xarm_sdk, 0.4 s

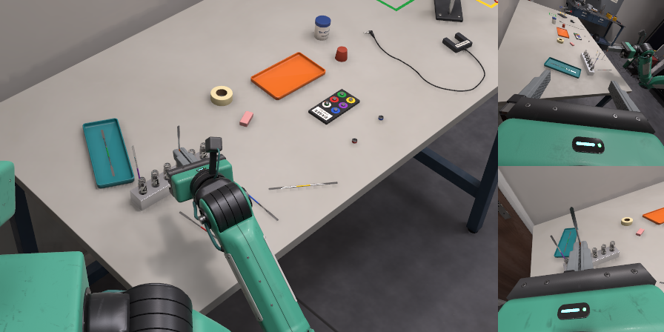R 559 -297 163, 90 35 -26, 36 -93 -1, 2. L 606 130 226, 26 -93 -27, -93 -31 17, 110. Camera -580 -295 1275, 70 -8 -71, -8 -100 3
right.set_servo_cartesian([559.3, -296.9, 163.5, -178.8, -75.1, 20.1])
right.set_gripper_position(14)
left.set_servo_cartesian([605.5, 129.8, 226.4, 147.7, -71.5, -40.6])
left.set_gripper_position(850)

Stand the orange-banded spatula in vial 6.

right.set_servo_cartesian([606.4, -278.4, 163.3, -178.9, -75.1, 20.1])
right.set_gripper_position(0)
left.set_servo_cartesian([605.6, 129.7, 226.4, 147.7, -71.5, -40.6])
